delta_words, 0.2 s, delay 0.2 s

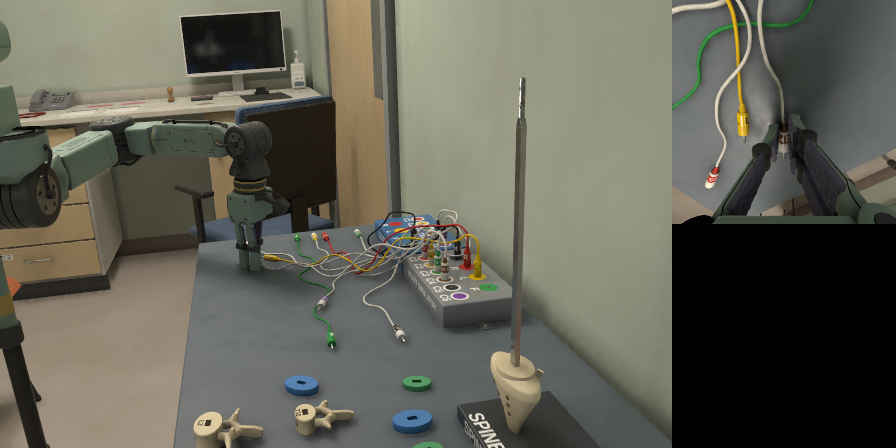R -197 442 1196, -7 100 3, -45 0 -89, 11. Base. Camera 1221, -2 30 95, 100 6 0

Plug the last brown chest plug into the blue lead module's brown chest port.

R right 1 up 5 near 1 tipaway 2 ccw 3 tipright 2 close 11 B500500500
